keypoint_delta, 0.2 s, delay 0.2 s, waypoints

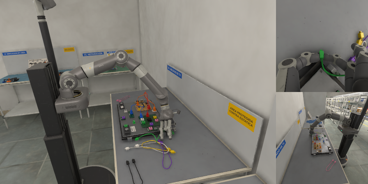R 195 722 1018, 19 89 -40, -56 -24 -80, 7, tips 0 -17 157, 30 95 176, 0 13 160, -30 98 175. Base. Camera 739, -2 36 93, 100 6 0

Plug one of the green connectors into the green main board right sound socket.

R480511512535475472543478483t500505498i500500500m500491496r500500500
